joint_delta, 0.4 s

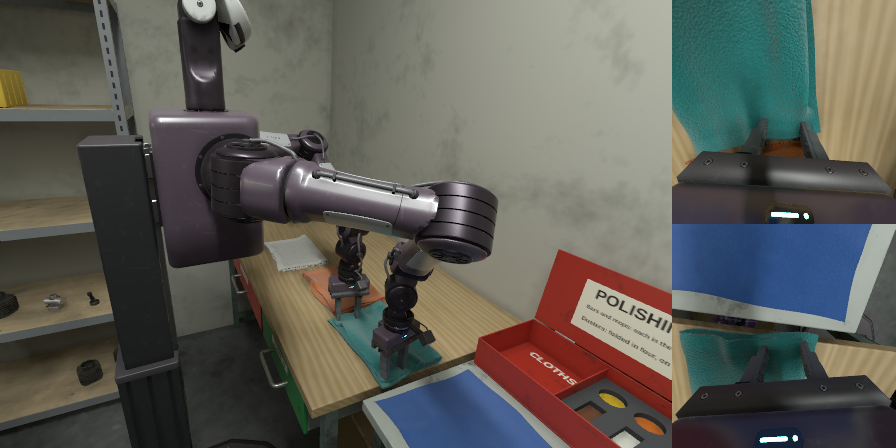R joints 87 45 -125 106 -54 -13 46, 395 -216 842, 1 0 -100, -98 -19 -1, 45. L joints 87 8 -125 92 -54 -4 71, 399 19 841, 0 0 -100, -98 22 0, 45. Torso joints 818. Base. Camera -36 -736 1441, 43 84 -34, 89 -45 3

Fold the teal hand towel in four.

R522514514526466511529500 L520511519527473506526503 B500500500
